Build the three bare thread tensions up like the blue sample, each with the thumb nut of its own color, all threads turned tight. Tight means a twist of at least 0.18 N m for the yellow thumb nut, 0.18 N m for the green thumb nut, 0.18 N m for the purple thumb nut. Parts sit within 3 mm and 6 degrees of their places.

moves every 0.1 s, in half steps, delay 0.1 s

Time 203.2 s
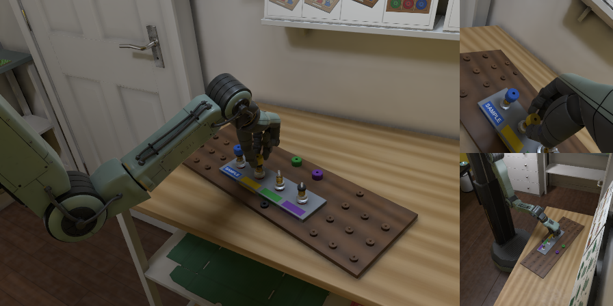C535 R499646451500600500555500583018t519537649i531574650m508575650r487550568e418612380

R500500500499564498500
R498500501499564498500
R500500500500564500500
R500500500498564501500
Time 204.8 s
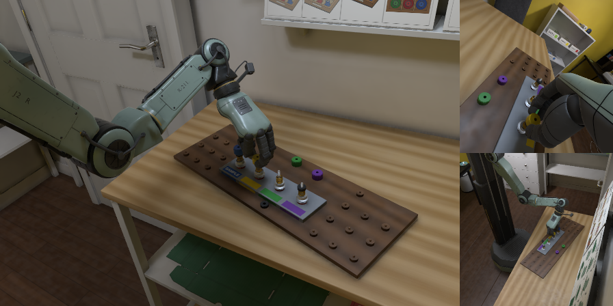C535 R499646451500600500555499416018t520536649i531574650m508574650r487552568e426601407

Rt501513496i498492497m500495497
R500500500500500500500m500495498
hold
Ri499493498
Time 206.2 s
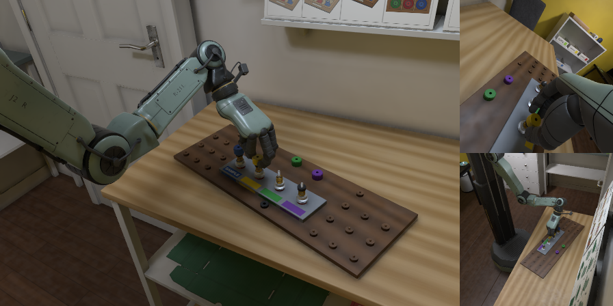C535 R499646452499600500570500429028t519532649i531579650m508579650r487552568e423604403

R499500498502418499500t500501500r500499506
R499500498502420499500r500499507
R502500499502424499500r500499506
R500500500502428499500r500498505
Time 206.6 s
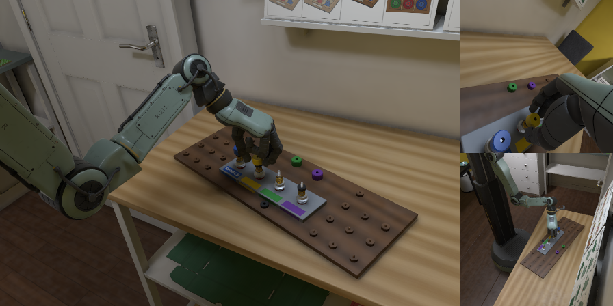C535 R499646451499600500598500482029t519532649i531580650m508580650r487550575e415611389

R500500500502430499500
R500500500502432499500
R500500500500434500500
R502500499501436502500
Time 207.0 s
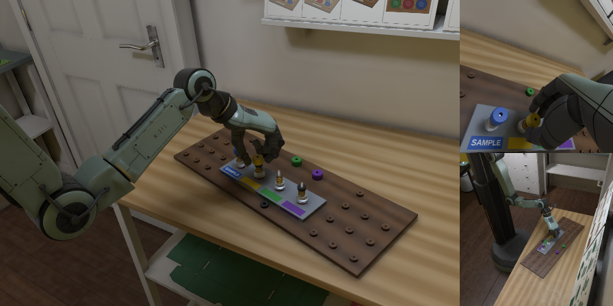C535 R499646451500600499594500535029t519532649i531580650m508580650r487548579e411613381

R502500499503436501500
R500500500503436501500
R500500500500436500500
R502500499500434500500
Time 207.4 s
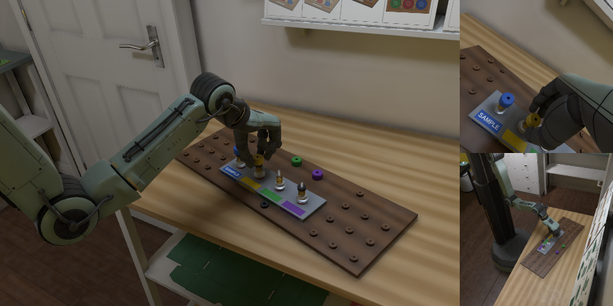C535 R499646451500600500566500575029t519532649i531580650m508580650r487548579e414613379

R502500499501432502500
R502500499501428502500
R502500499499424503500
R502500499498420501500
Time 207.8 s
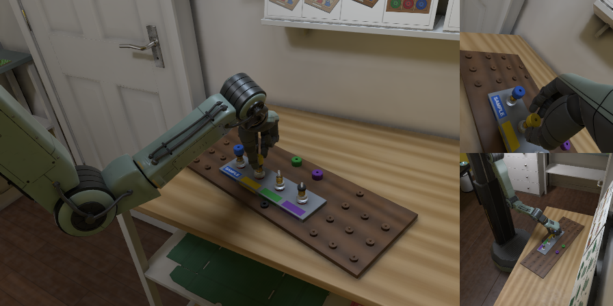C535 R499646451501600500520500598029t519532649i531580650m508580650r487548579e424610381

R503498501500416500500
R500500500499414503500
R500500500499412503500
R500498500498412501500
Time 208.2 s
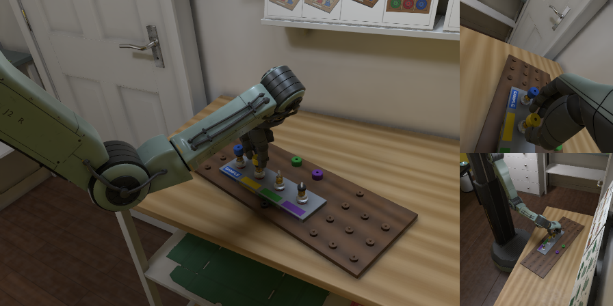C535 R499646451501600500458500591029t519532649i531580650m508580650r487548579e440602388

R500498500498430501500t500503500i500495500m500497500
R498498501498464501500t500505500i500493500m500495500
R500498500498492501500t500505500i500493500m500495500
R500498500t500499500i500498499m500495500
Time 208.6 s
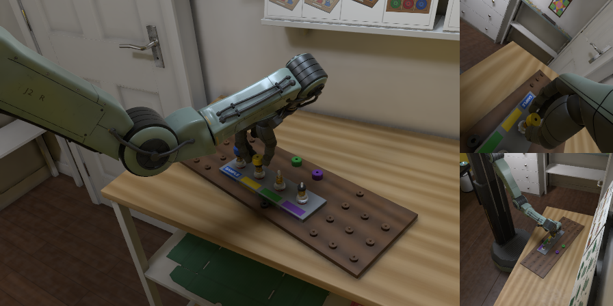C535 R499646451500600500420500560023t519534649i531576651m508577650r487548579e451593396

Rt500503499i499496498m500498499
R500500500500504500500t501511497i499492498m500496498r500500498
R502500499500520500500t502516496i498491498m500494497r500500496
R502500499500554500500t501515496
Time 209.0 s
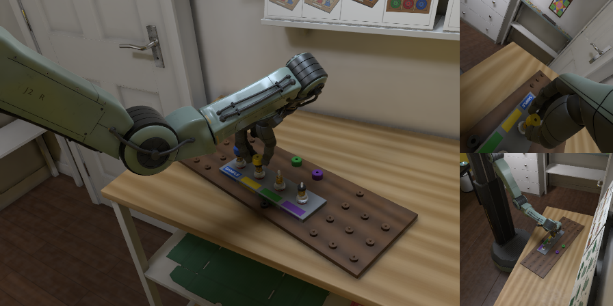C535 R499646451500600500422500563020t519535649i531574650m508575650r487548578e450594395

R499500498499578498500i498491497r500500496
R500500500499586498500t502515496m500494497r500500497
R500500500500588500500t503517495i498489497m500492497r500500497
R500500500502586499500t504519495r500501497
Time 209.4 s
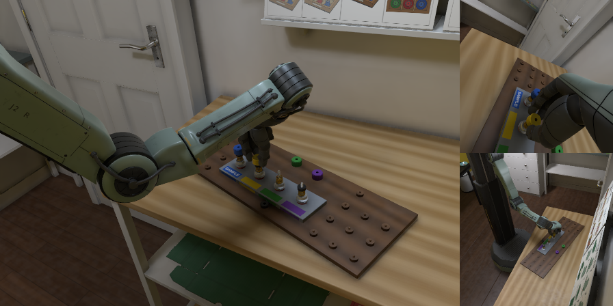C535 R499646451500600499461501592019t518536648i531573650m508575650r487548574e440602388

R500500500502582499500m499492497r500501497
R499500498501578497500i498489496r500501497
R500500500499572498500r500501497
R500500500500568500500
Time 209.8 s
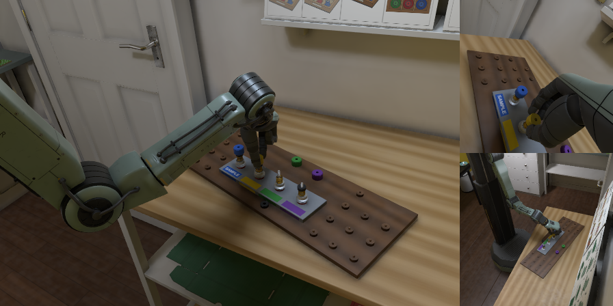C535 R499646451500600500523500597018t519537649i531574651m508575650r487549570e424610381

R500500500500566500500
R500500500499564498500r499502499
R500500500499564498500
R500500500500562500500
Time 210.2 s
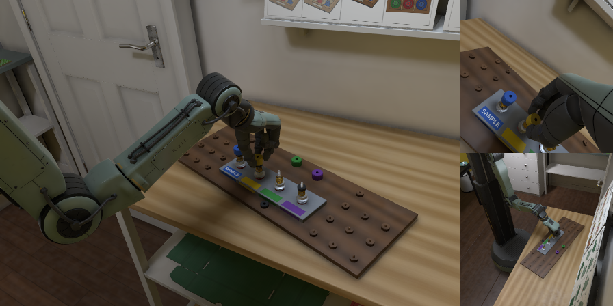C535 R499646451500600500568500574018t519537649i531573650m508575650r486551568e414613379

R500500500500564500500
R500500500499566498500
R500500500499566498500
R501500497500566500500
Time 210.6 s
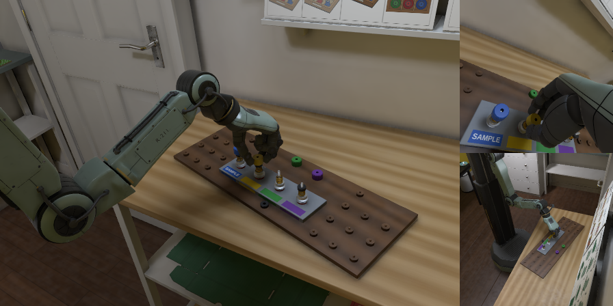C535 R499646451500600500596500527018t519537649i531573650m508575650r486552567e411613382

R502500499498570501500
R500500500498574501500
R500500500500578500500
R500500500500582500500
